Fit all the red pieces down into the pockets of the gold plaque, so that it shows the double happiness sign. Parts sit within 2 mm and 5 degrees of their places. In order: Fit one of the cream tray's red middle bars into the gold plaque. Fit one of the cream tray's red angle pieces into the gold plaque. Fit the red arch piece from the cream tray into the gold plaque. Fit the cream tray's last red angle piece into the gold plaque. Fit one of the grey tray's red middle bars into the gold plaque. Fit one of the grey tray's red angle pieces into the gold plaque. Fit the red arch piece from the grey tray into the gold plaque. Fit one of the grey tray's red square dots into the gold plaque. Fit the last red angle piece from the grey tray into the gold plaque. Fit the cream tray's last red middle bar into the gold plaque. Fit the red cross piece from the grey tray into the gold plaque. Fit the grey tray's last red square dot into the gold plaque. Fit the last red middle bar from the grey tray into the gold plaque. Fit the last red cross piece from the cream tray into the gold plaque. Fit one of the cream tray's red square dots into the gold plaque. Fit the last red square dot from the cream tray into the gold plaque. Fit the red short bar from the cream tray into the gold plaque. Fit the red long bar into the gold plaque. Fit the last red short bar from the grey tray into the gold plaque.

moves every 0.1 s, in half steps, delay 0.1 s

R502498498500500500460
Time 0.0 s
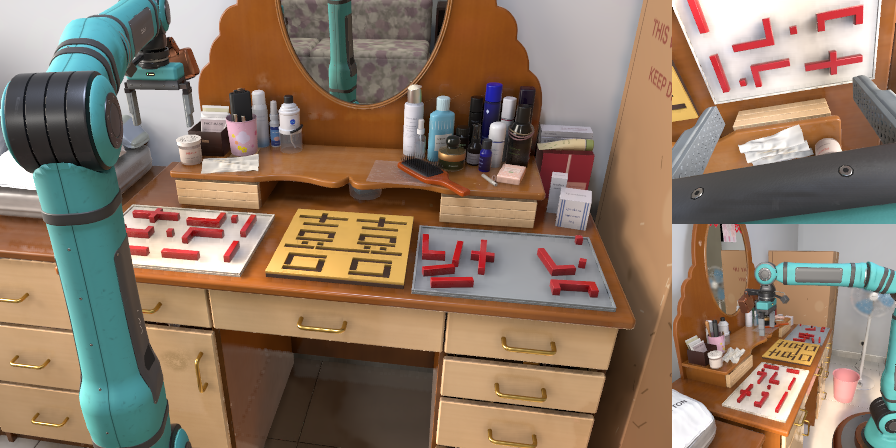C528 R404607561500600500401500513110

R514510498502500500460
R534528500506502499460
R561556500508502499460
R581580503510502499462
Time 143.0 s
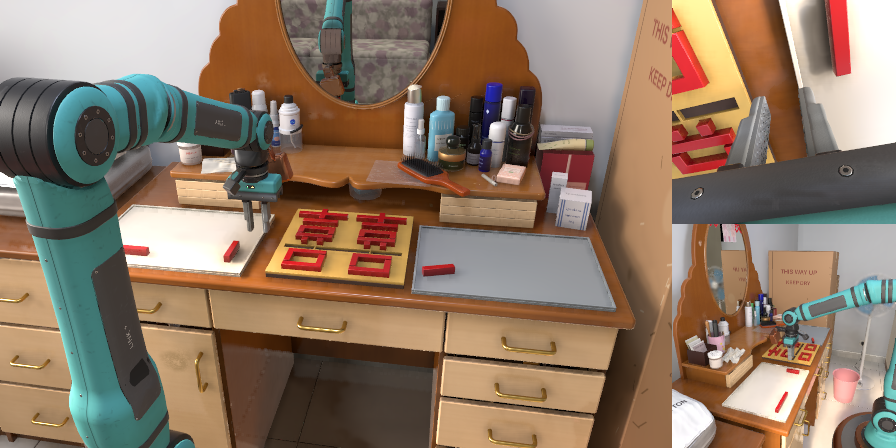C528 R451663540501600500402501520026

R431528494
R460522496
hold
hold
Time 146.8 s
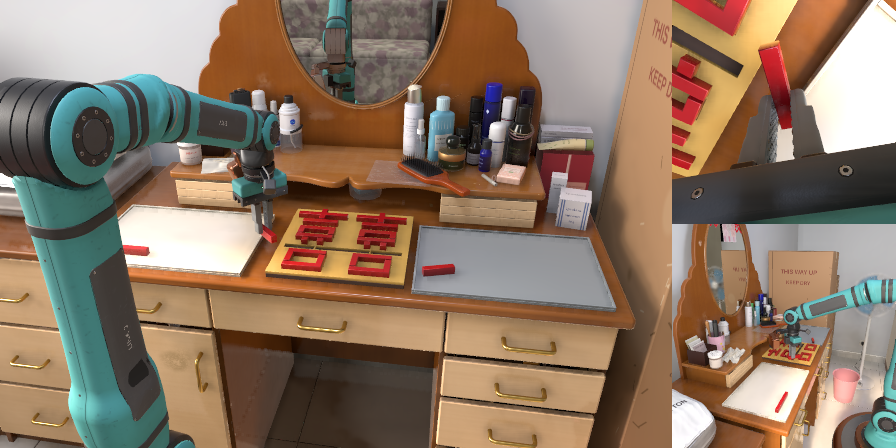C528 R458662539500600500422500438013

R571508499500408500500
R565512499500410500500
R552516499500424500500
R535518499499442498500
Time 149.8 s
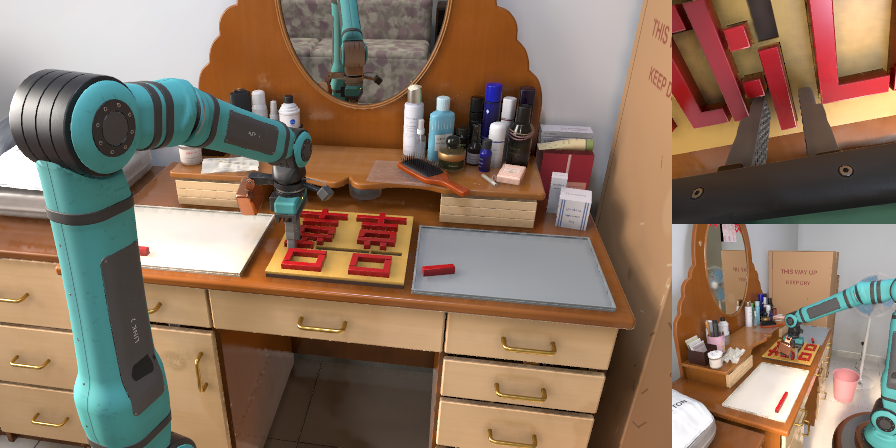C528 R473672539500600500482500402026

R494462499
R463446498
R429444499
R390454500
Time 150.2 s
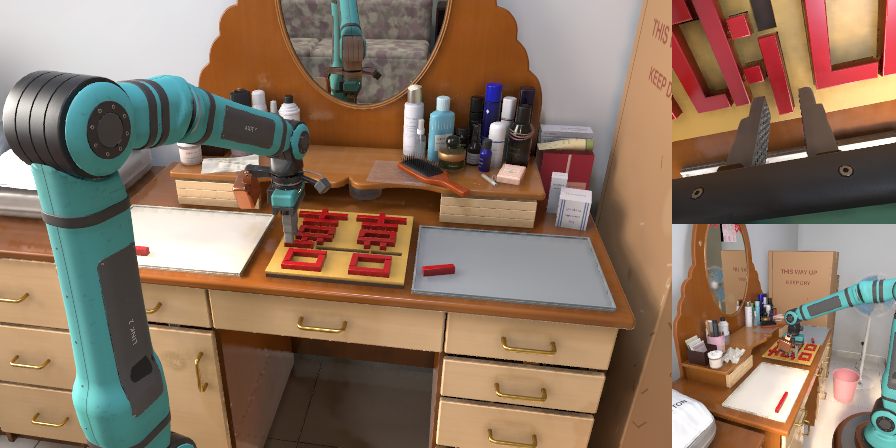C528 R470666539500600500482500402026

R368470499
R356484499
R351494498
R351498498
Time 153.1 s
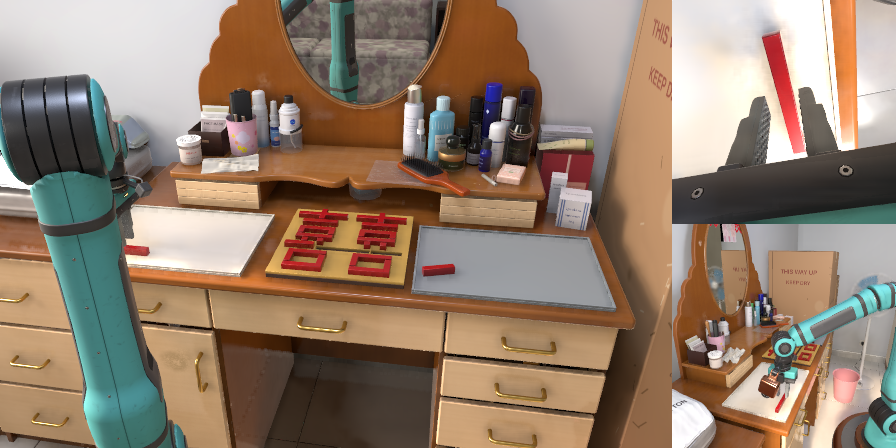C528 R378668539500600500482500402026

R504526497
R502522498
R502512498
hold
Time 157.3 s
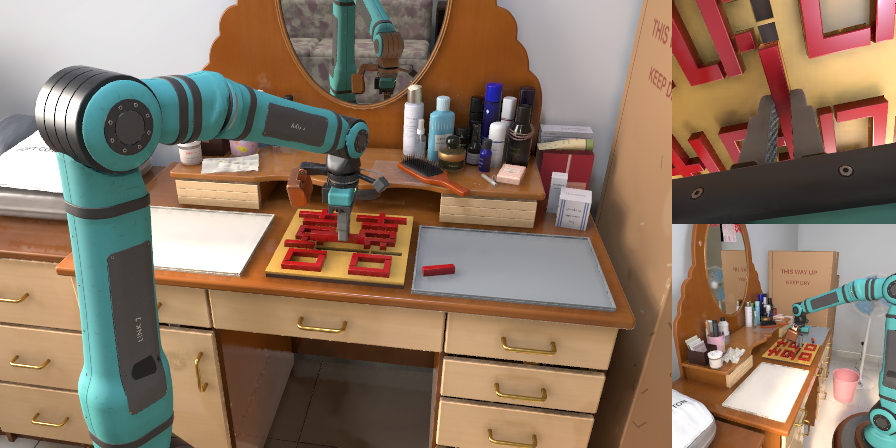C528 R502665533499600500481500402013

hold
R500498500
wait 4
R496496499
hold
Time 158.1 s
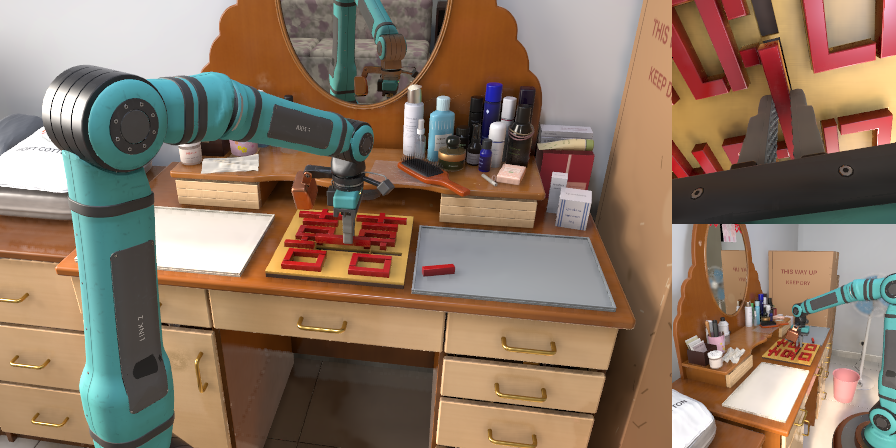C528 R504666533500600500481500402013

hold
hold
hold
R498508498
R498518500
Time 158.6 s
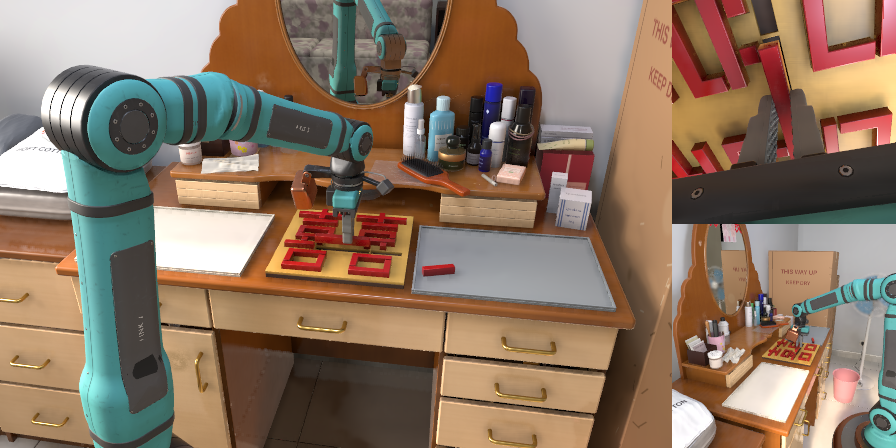C528 R504666533500600500481500402013

R498524500
R498524498
R498520498
R498518498
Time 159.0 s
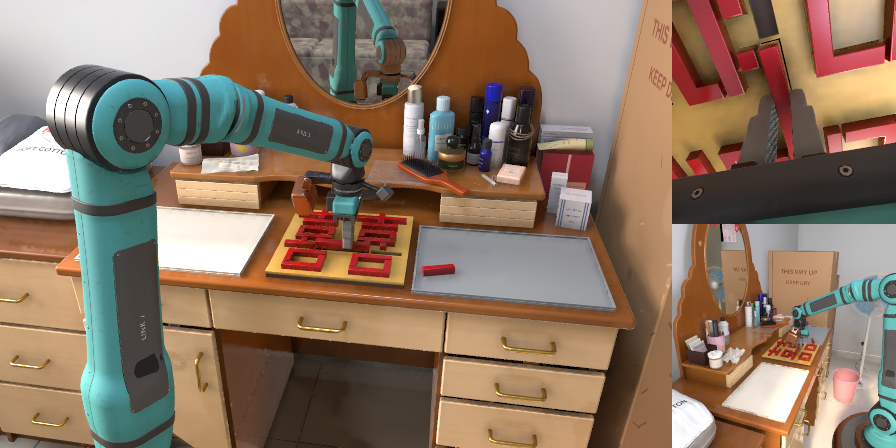C528 R504670534500600500481500402013

R498512498
R498506498
hold
hold
R498500498500500500513
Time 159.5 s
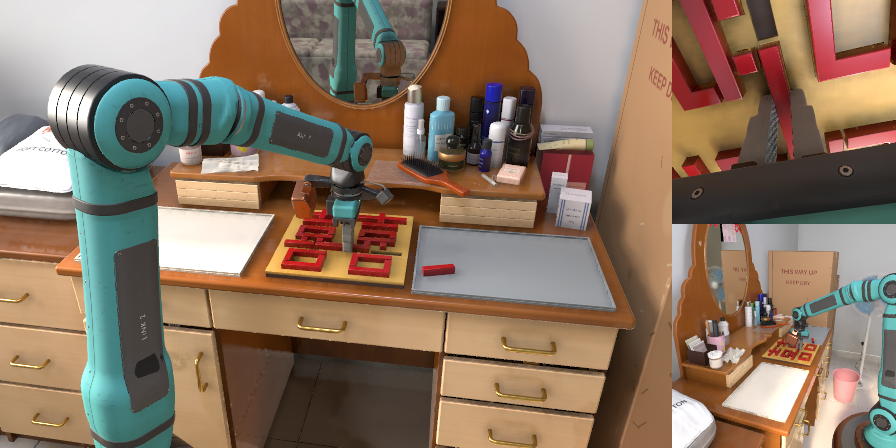C528 R504672534500600500481500402013

R498498498
hold
hold
hold
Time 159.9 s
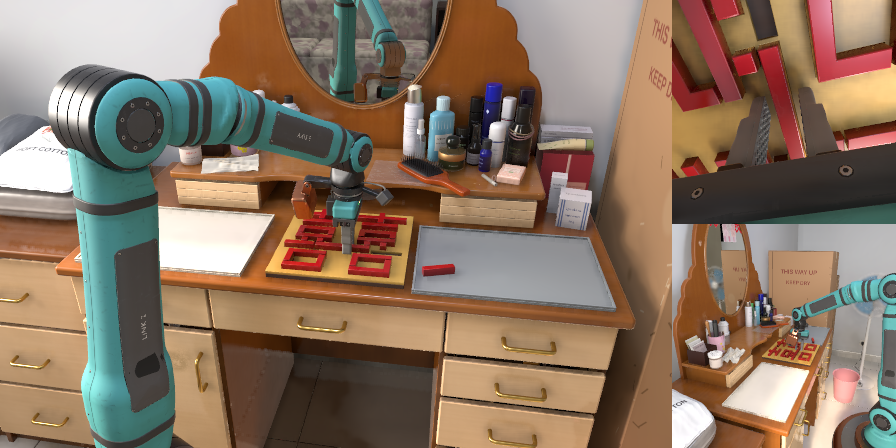C528 R504672534500600500481500402026

hold
R498480498
R504464497500498500500
R528448487500494500500
R558444475500488500500
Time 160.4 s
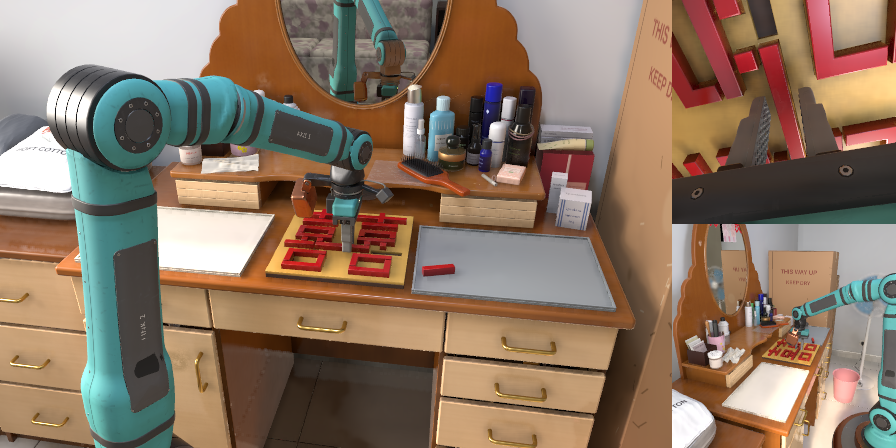C528 R504670533500600500482500402026

R589456462500484500500
R608470456500480498500
R618484449500480498500
R623492448500480498500
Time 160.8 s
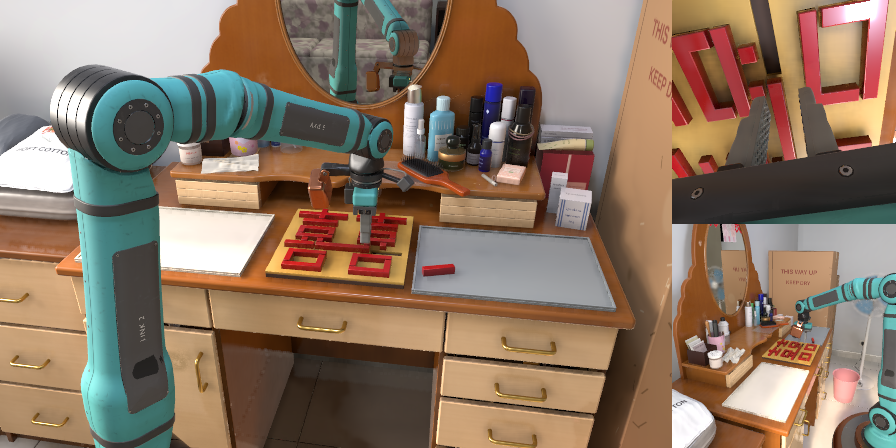C528 R516662529499600500489500401026

R624498446500480500500
R624502448500480500500
R621512449498480498500
R612518453498480498500
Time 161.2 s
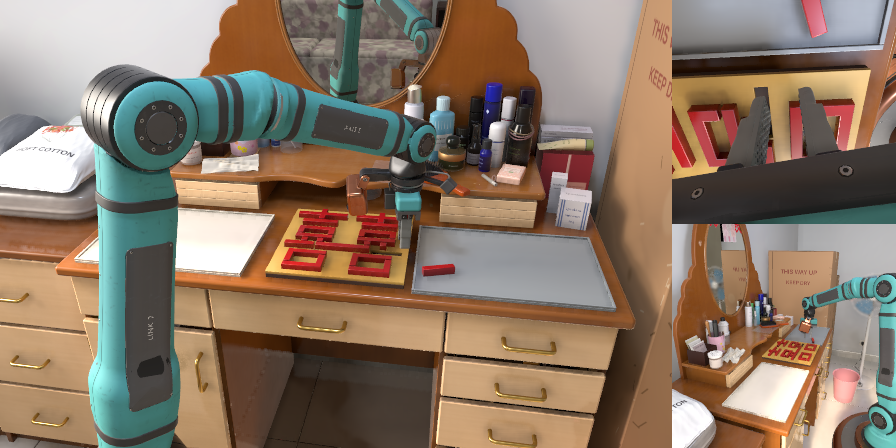C528 R536662521499600501501501400026

R589526461498482498500
R564530472500484498500
R536522483500488498500
hold
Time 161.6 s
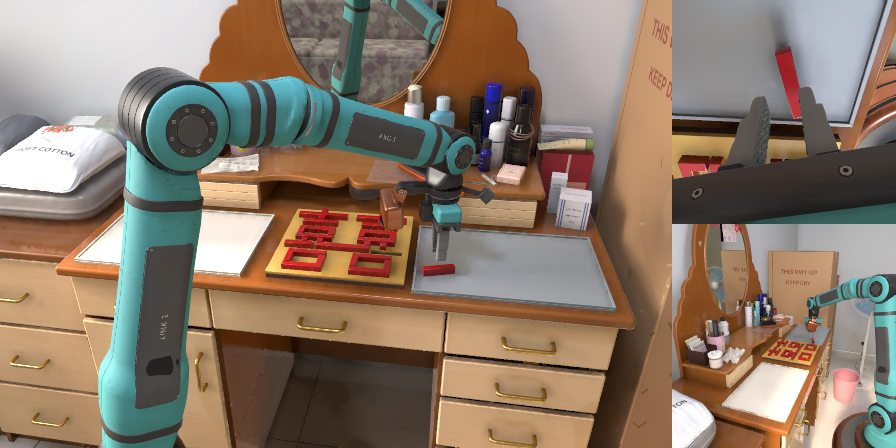C528 R552666514499600500511500401026

R503502496
hold
hold
R498512498500502500500
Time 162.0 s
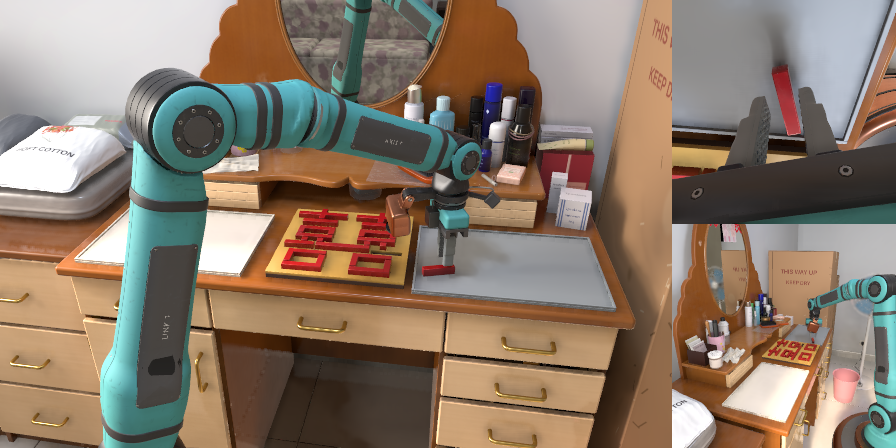C528 R554668513500600500515500401026

R498524498500504500500
R498530498
R498524498
R498514498
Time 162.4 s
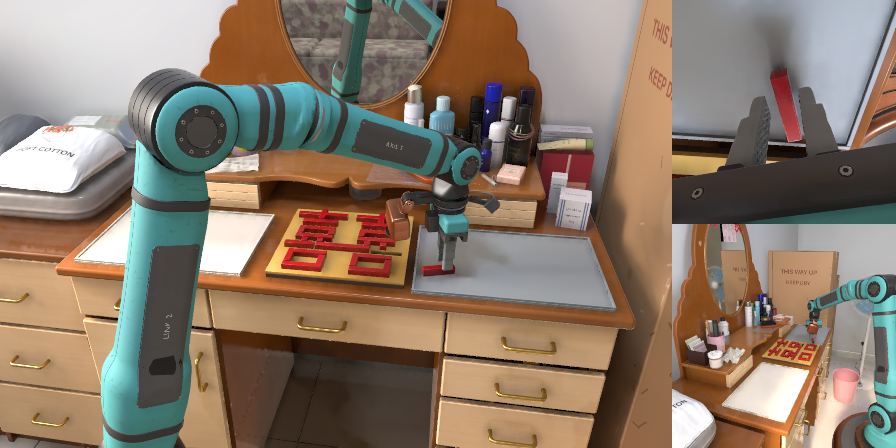C528 R554671513500600500513500401026

hold
hold
R498498500500500500474
hold
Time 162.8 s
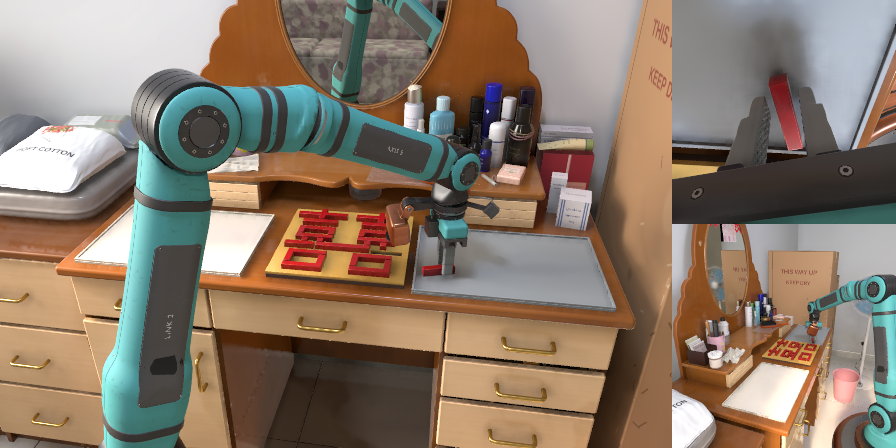C528 R554673513500600500513500401026

hold
R498496498
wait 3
R498474500
R494454501500502500500
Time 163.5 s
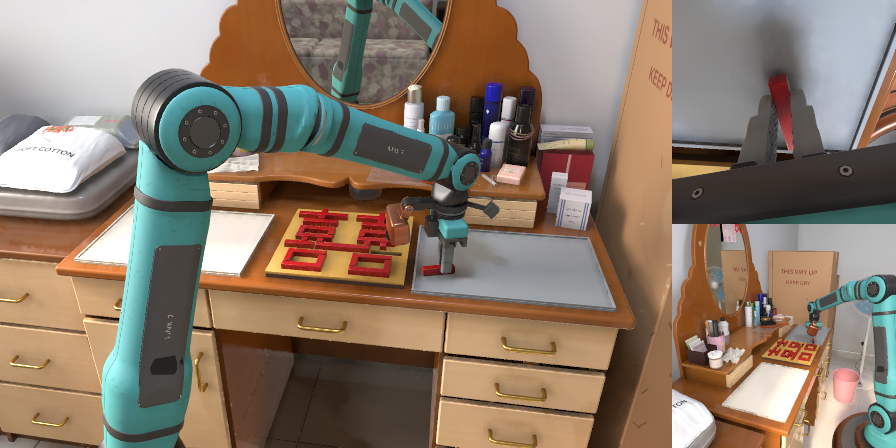C528 R554673513500600500513500401013

R474438515500510500500
R448442530500518500500
R420456547500524500500
R403474556500528500500
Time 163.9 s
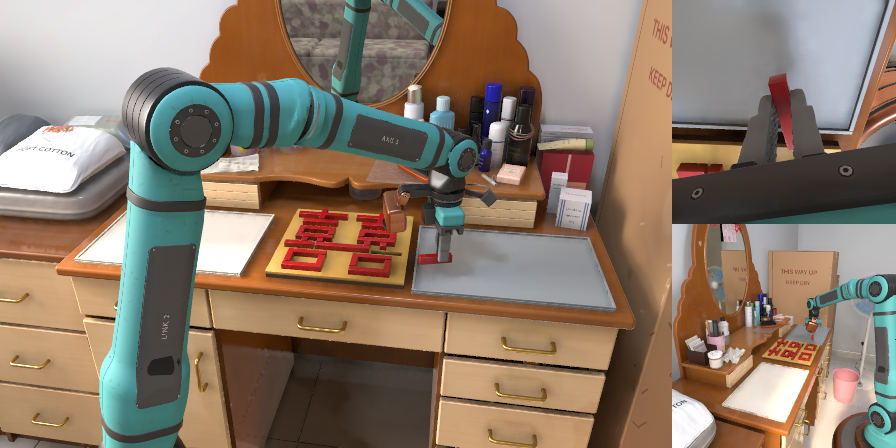C528 R551666515500600500509500400013

R397490559502528500500
R401504557502528500500
R417514547502526500500
R438518534500524500500
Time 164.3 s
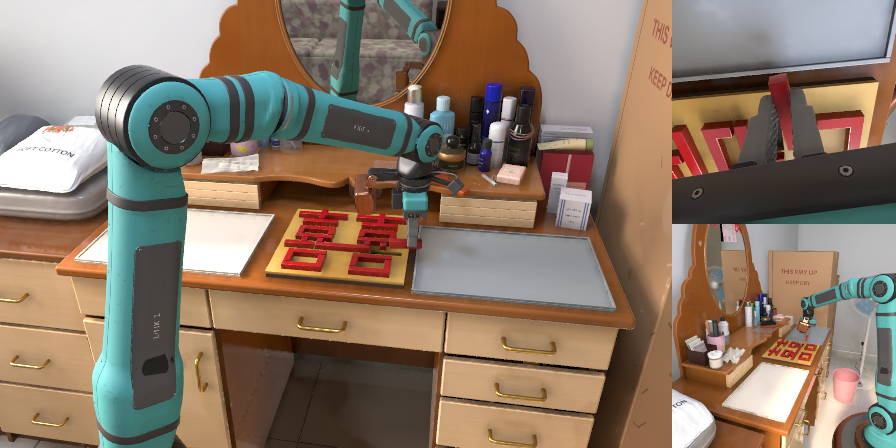C528 R536663524500600500493500400013

R464516518500518502500
hold
R492502501
hold
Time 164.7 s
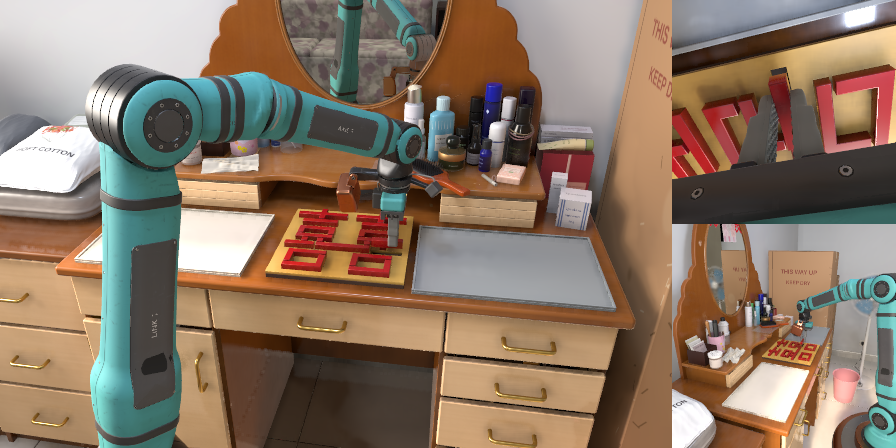C528 R528666529500600500482500402013

hold
hold
R500506498
R500516498
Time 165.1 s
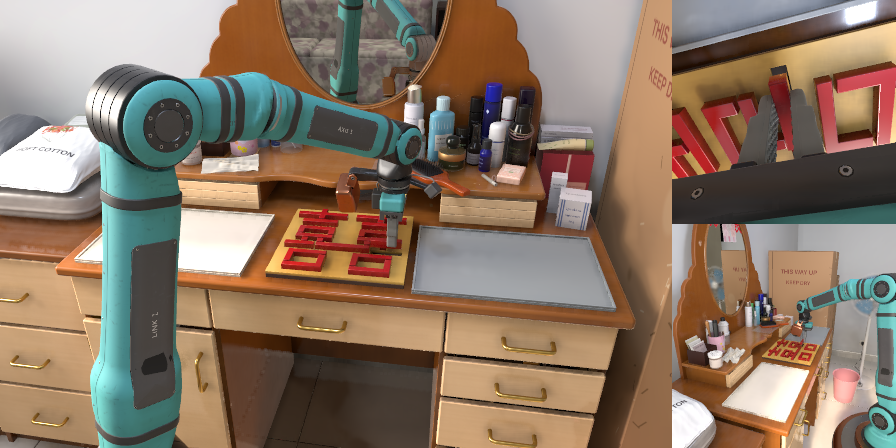C528 R528666529499600500481500402013

R500524500
R498524500
R498522500
R498518498
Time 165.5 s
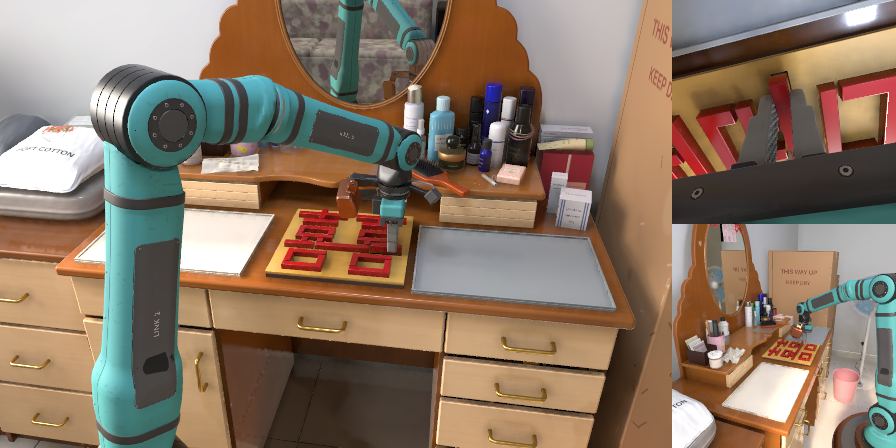C528 R528670529499600500481500402013

R498514498
hold
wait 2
R498500498500500498513
hold
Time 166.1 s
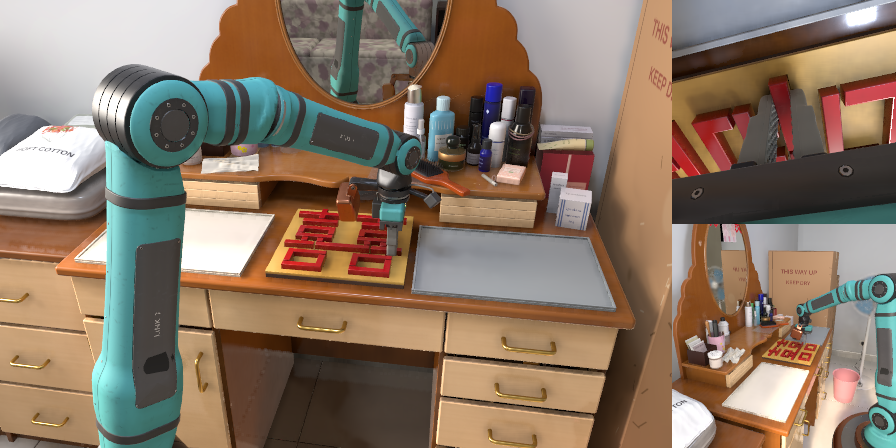C528 R528672529499600500481500402013

R498498498
hold
R500494498502500500500
hold
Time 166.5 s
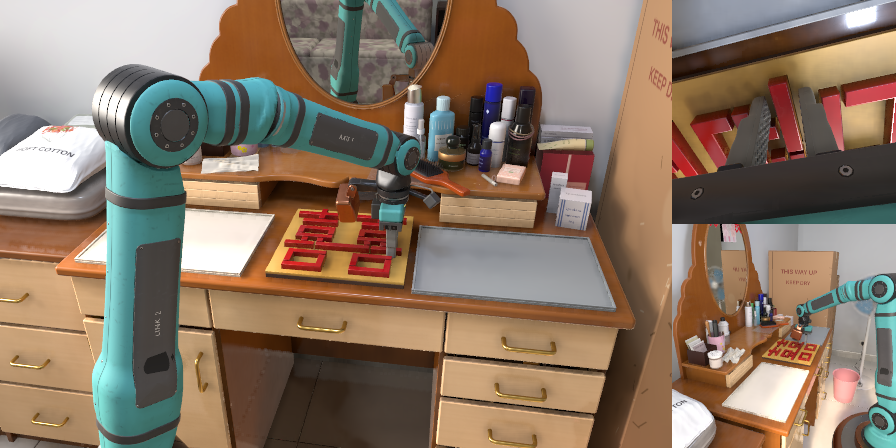C528 R528672529500600499481499402026

hold
hold
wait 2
R498476498
R498452498500500500540
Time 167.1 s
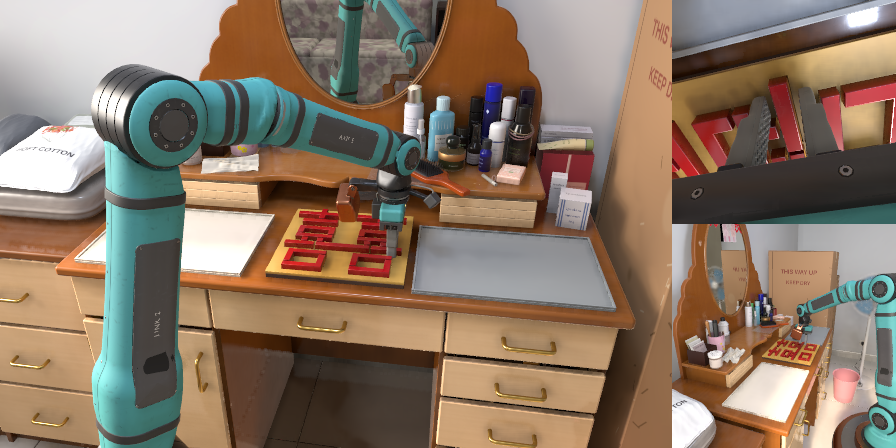C528 R528672529500600500481500402026

R500420498500500500540
R502400498500500500540
R506382497500500500540
R509370496500500500540
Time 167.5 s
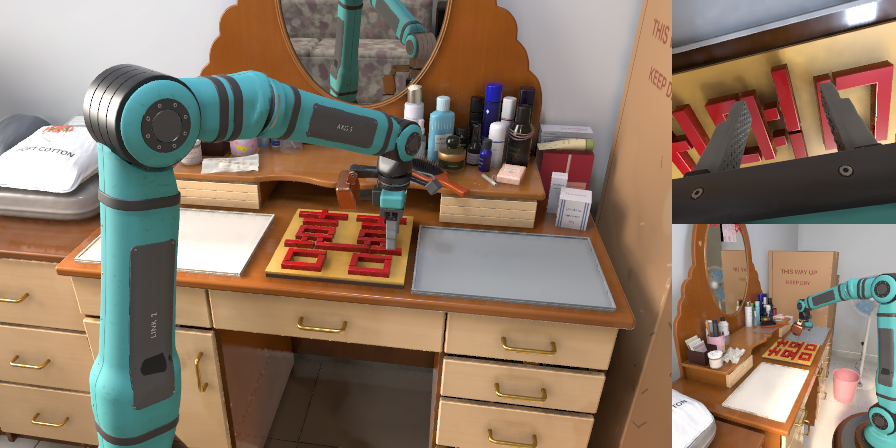C528 R528662529500600500481500402067

R513362495500500500522
R516360497
R520360496
R522360496
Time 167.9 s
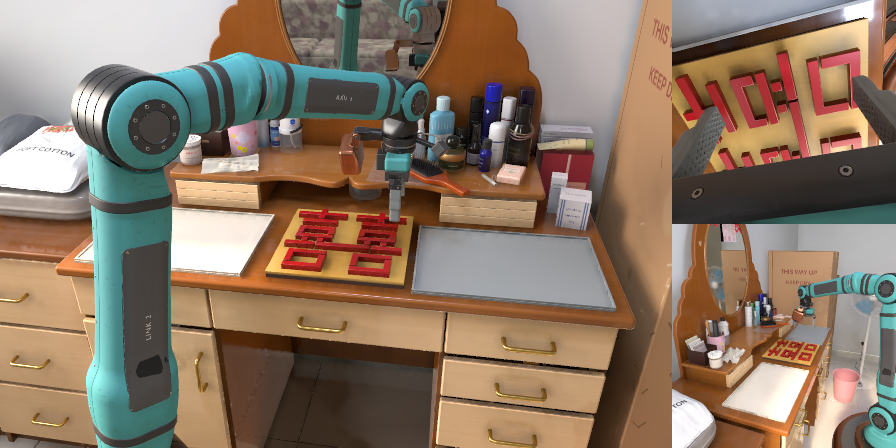C528 R530641529500600500482500402110

R525362493
R527364493
R525380493
R522402496
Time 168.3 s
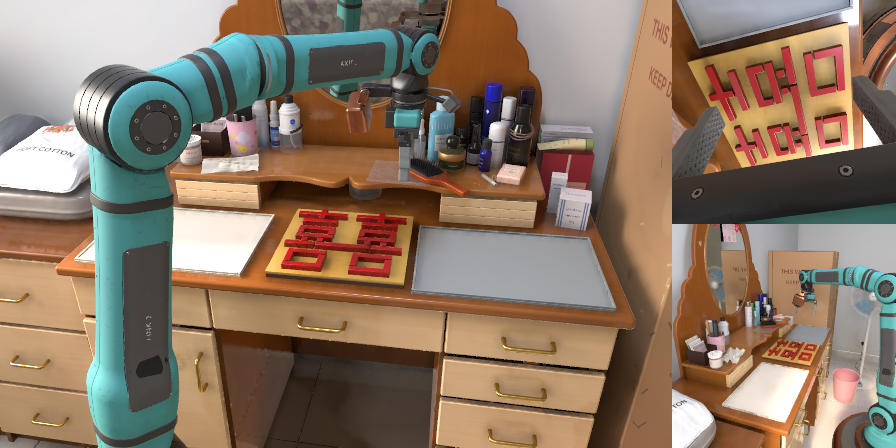C528 R534619528500600500482500402110

R514438497
R506468497
hold
hold
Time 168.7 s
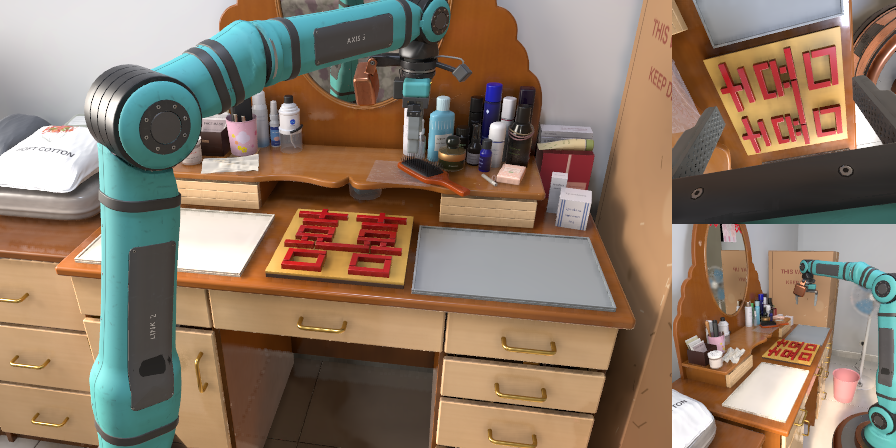C528 R537606528500600500482500402110

R498496498
hold
hold
hold
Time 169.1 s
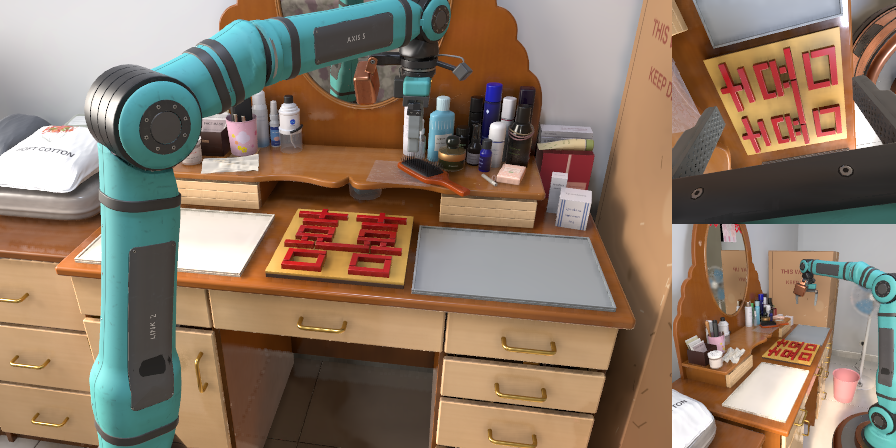C528 R537606528500600500482500402110

hold
hold
hold
hold
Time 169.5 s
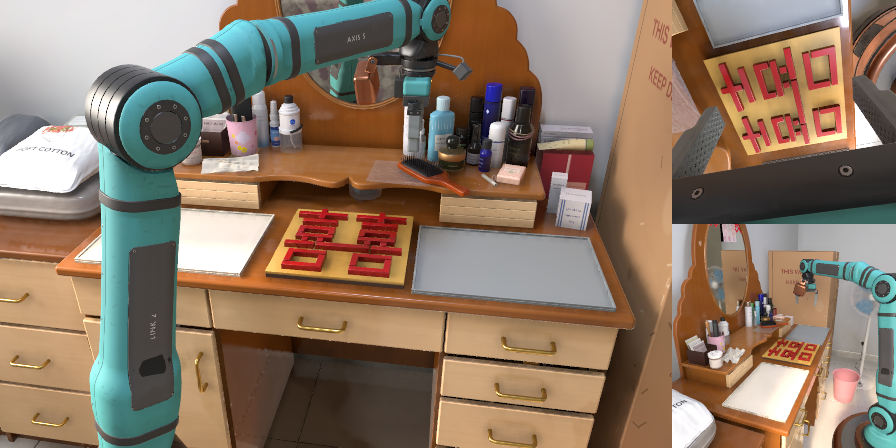C528 R537606528500600500482500402110

done
